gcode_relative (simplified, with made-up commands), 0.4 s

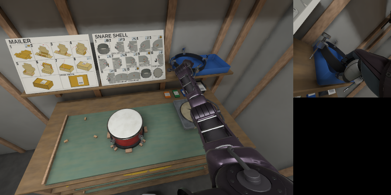R 664 -518 345, 36 -40 -84, 56 -63 54, 19, tips 12 24 104, 17 56 105, 3 56 105, -10 56 102, -23 58 92. Base. Head -22 46. Camera 126 -33 783, 64 -26 -72, -37 -93 0

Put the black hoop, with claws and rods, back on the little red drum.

G91 G1 X0.0 Y0.0 Z0.0 A0.0 B0.0 C0.0 S0.0
M100 (thumb) 0.0 9.6 0.5
M100 (index) 0.1 -2.4 0.3
M100 (middle) 0.0 -8.0 0.4
M100 (ring) 0.0 -1.9 0.2
M100 (little) -1.3 0.5 0.0
